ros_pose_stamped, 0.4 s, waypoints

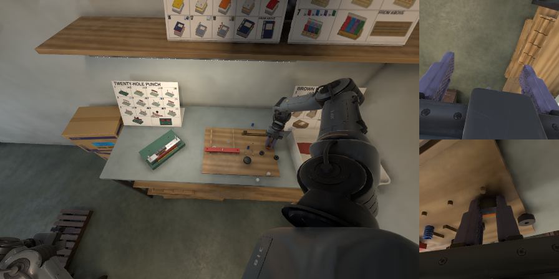R 142 -644 27, -12 44 -89, -97 -26 0, 22. L 604 303 151, 0 0 -100, 58 -82 0, 94. Base. Camera 200 -57 812, 30 -44 -85, -82 -57 0
right_pose: {position: {x: 0.1422, y: -0.6437, z: 0.0274}, orientation: {x: -0.772, y: 0.591, z: 0.185, w: 0.142}}
right_gripper: {position: 0.0224}
left_pose: {position: {x: 0.6036, y: 0.3031, z: 0.1510}, orientation: {x: -0.953, y: -0.302, z: -0.001, w: 0.001}}
left_gripper: {position: 0.0940}
base: {forward: 0.0000, left: 0.0000, turn_left: 0.000}

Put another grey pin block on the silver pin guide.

right_pose: {position: {x: 0.1473, y: -0.6512, z: 0.0768}, orientation: {x: -0.799, y: 0.596, z: 0.056, w: 0.058}}
right_gripper: {position: 0.0000}
left_pose: {position: {x: 0.6035, y: 0.3029, z: 0.1510}, orientation: {x: -0.953, y: -0.302, z: -0.001, w: 0.001}}
